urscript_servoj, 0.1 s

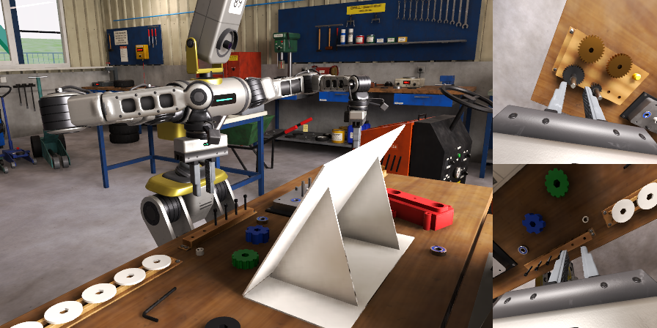R joints 108 82 -99 126 -83 95 -122, 329 -330 132, 1 0 -100, -25 -97 0, 24. L joints 112 80 -109 108 -85 91 -135, 383 393 117, 0 0 -100, 29 -96 0, 32. Torso joints 381. Base. Camera 944 -956 412, -60 76 -25, 79 61 -2
servoj([1.8883, 1.4342, -1.7327, 2.1998, -1.4534, 1.6667, -2.1212]) # right
rq_move(200) # right
servoj([1.9622, 1.3897, -1.9062, 1.8913, -1.4914, 1.5938, -2.3573]) # left
rq_move(181) # left
set_torso([0.381])
set_base([0.000, 0.000, 0.0000])

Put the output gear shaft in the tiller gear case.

servoj([1.8880, 1.4331, -1.7327, 2.1994, -1.4530, 1.6670, -2.1200]) # right
servoj([1.9430, 1.3953, -1.9135, 1.8959, -1.5043, 1.5706, -2.3586]) # left
set_base([0.000, 0.000, 0.0002])
